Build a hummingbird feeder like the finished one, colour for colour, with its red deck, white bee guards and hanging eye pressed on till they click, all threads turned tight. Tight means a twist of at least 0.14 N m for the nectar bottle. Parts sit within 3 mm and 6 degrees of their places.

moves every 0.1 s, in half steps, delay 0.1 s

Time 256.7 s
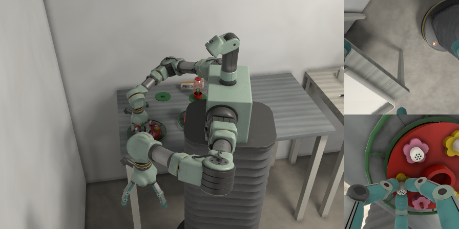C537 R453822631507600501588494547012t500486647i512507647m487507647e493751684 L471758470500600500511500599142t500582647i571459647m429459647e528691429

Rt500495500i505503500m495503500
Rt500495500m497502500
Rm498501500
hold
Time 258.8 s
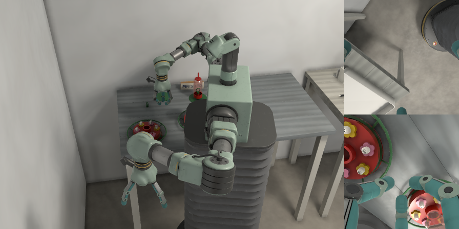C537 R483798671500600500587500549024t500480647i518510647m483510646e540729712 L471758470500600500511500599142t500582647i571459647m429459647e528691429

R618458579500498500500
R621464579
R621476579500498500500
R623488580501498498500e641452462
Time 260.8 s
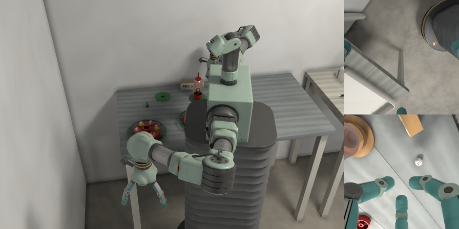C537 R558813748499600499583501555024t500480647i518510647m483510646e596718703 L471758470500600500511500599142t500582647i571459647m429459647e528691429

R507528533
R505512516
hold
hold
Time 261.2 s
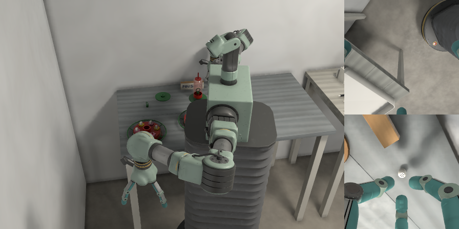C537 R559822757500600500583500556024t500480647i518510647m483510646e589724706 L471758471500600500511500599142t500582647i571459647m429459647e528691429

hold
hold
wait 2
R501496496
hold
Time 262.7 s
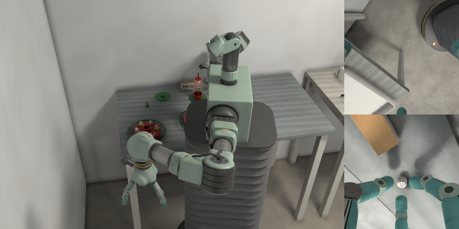C537 R559831757500600500583500556026t500479647i518510647m482510647e586728707 L471758470500600500511500599142t500582647i571459647m429459647e528691429

hold
R502502497
hold
hold
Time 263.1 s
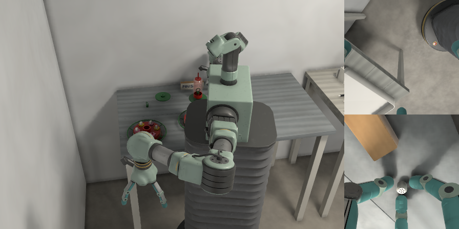C537 R559833757500600500583500556026t500479647i518510647m482510647e584730708 L471758470500600500511500599142t500582647i571459647m429459647e528691429

hold
Rt500504500i496498500m504498500
Rt500505500i495498500
Rt500505500i495497500m504498500
Rt500505500i495497500m505498500
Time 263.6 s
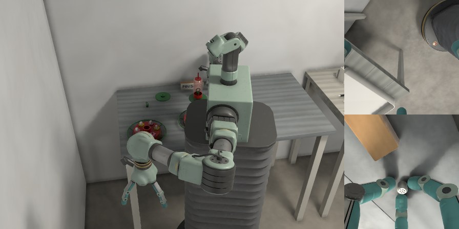C537 R559833757500600500583500556019t500483647i515509647m485509647e584730708 L471758470500600500511500599142t500582647i571459647m429459647e528691429

Rt500505500i495497500m504498500
Rt500505500i495497500m504498500
Rt500501499i498499499m502499499
Rt500504497i494496496m506496496
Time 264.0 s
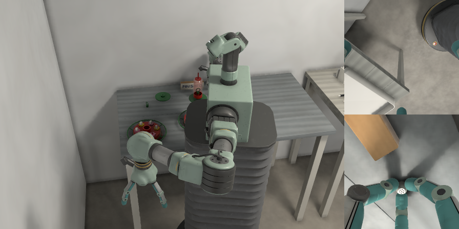C537 R559833757500600500583500556012t500487647i512507648m487507647e584730708 L471758470500600500511500599142t500582647i571459647m429459647e528691429

R503496500t500506496i491495494m509495494
R501486498m508495495
R501472498
R500448487e532476492
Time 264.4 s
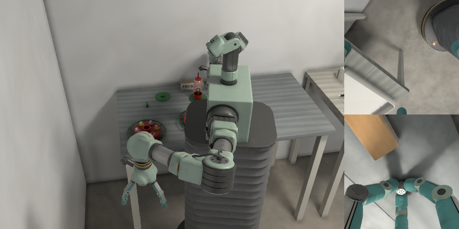C537 R559832757500600500583500556010t500487646i511506646m488506646e584730708 L471758471500600500511500599142t500582647i571459647m429459647e528691429

R496426476500502500500i493496496
R492402458
R486388443500504500500
R480384428500504500500e560430468
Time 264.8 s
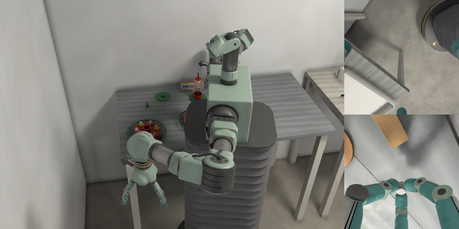C537 R558821753500600500583500555010t500487646i511506646m488506646e590724706 L471758471500600500511500599142t500582647i571459647m429459647e528691429

R474386419500506500500e558434464
R466396410e549444467
R460408405500504500500e538450471
R450426398499504502500e524460478
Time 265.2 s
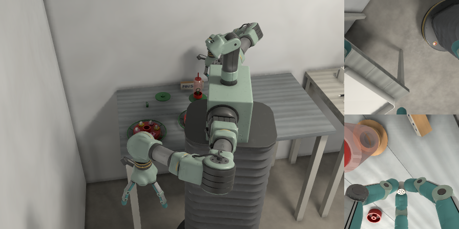C537 R553803740500600501585500553010t500487646i511506646m488506646e600713700 L471758470500600500511500599142t500582647i571459647m429459647e528691429

R442442392497504500500e513472487
R433456387497506500500e496484499
R426466387e485494509
R419472389500506500500e470502520
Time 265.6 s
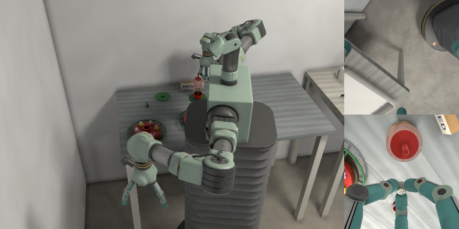C537 R544794723500600500586500551010t500487646i511506646m488506646e603707697 L471758470500600500511500599142t500582647i571459647m429459647e527691429

R415476391e455512528
R410478394500504500500
R407480398499504502500i493495496m508497497
R405480401499506502500
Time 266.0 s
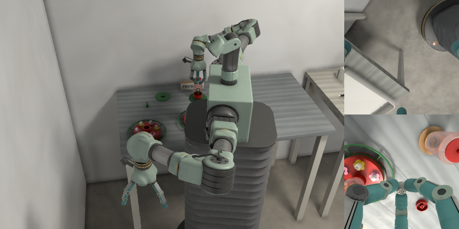C537 R529790705500600501587499549010t500487646i511506646m488506646e597708701 L471758470500600500511500599142t500582647i571459647m429459647e527690429

R403482400
R402490401499506502500
R402500404
R404514405500506500500
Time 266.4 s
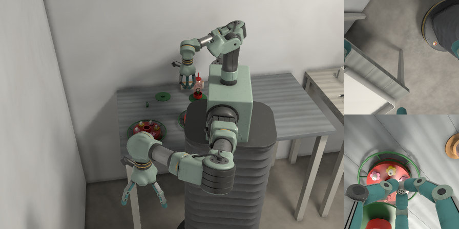C537 R513788689500600500589500546010t500487646i511506646m489507646e582713709 L471758470500600500511500599142t500582647i571459647m429459647e528690429

R404528405
R407540405500504500500
R408546406499504502500
R411550406499506502500i492496496m507495496
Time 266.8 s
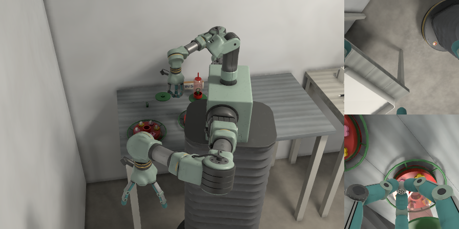C537 R497793674500600501590500544010t500487646i511506646m489507646e558723713 L471758470500600500511500599142t500582647i571459647m429459647e528691429

R415550404e350564475
R418550401500506500500
R419550399
R423550394499504502500
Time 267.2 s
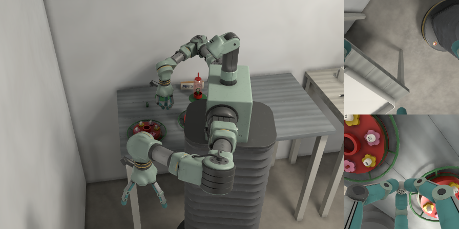C537 R483801658500600500591500541010t500487646i511506646m488506646e533733710 L471758470500600500511500599142t500582647i571459647m429459647e528691429

R428550394499504502500
R437546398499504502500
R447540408
R463530431500504500500
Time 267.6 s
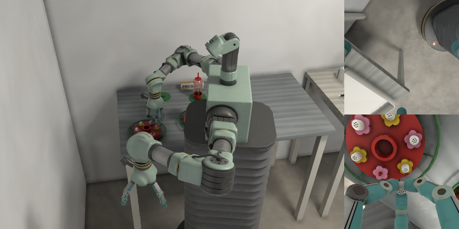C537 R471810641500600500592500539010t500487646i511506646m488506646e512744701 L471758470500600500511500599142t500582647i571459647m429459647e528691429

R477520452
R490510474
hold
R501500498
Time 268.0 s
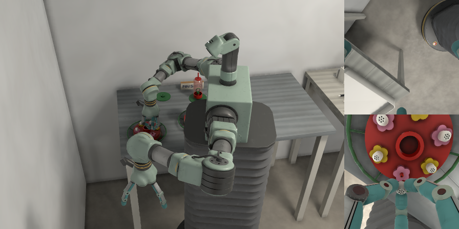C537 R467813633500600500593499537010t500487646i511506646m488506646e503749693 L471758470500600500511500599142t500582647i571459647m429459647e528691429

hold
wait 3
R502498504
hold
hold
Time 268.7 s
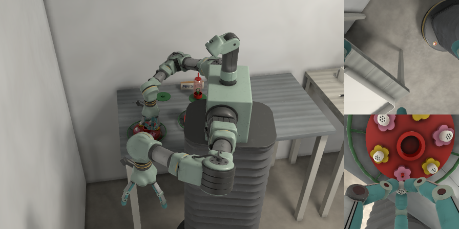C537 R466813633500600500593500538010t500487646i511506646m488506646e503749693 L471758470500600500511500599142t500582647i571459647m429459647e528691429

hold
hold
R502514501498498499500
R503528502495498496500
R503536502495496494500
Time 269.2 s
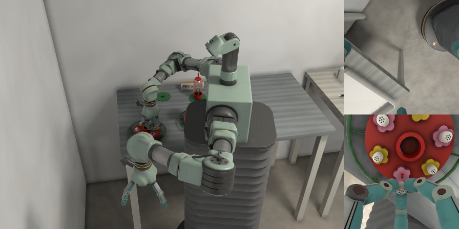C537 R466814633501600500592500538010t500487646i511506646m488506646e503749693 L471758470500600500511500599142t500582647i571459647m429459647e528691429

R502534504495496494500
R502526504496496495500
R502520501
R503516500498500499500
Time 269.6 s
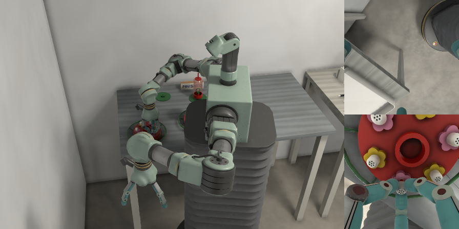C537 R467820634504600497592497540010t500487646i511506646m488506646e504752693 L471758470500600500511500599142t500582647i571459647m429459647e528691429

R503514500i493495496m508496495
hold
hold
hold
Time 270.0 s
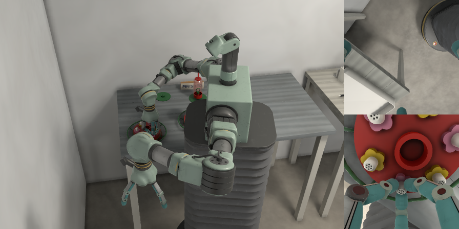C537 R467822633505600497592497540010t500487646i511506646m489507646e504753692 L471758470500600500511500599142t500582647i571459647m429459647e528691429

Rt500504498i495497497m506497497
Rt500501499i498499499m502499499
Rt500499500i501500500m499500500
Rt500498500i502501500m498501500
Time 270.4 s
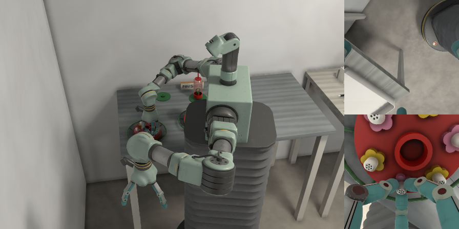C537 R467822633505600497592497540011t500486646i512506646m488507646e504753692 L471758470500600500511500599142t500582647i571459647m429459647e528691429

Rt500497500i503502500m497502500
Rt500496500i504502500m496502500
Rt500496500i504503500m496502500
Rt500497500
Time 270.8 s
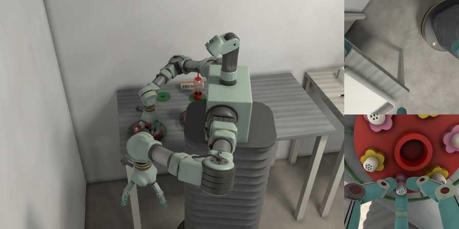C537 R467822633505600497592497540019t500482646i515508646m485509646e504753692 L471758470500600500511500599142t500582647i571459647m429459647e528691429

R503496502i502502500
R503484502
R502472501
R503464500504500505500
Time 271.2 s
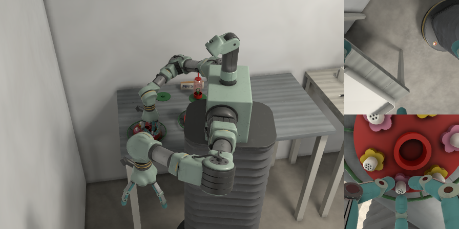C537 R467822634505600497592497540023t500480646i517510646m483510646e504753693 L471758470500600500511500599142t500582647i571459647m429459647e528691429

R503464500507500511500
Rt500499500
R503486500
R503494500
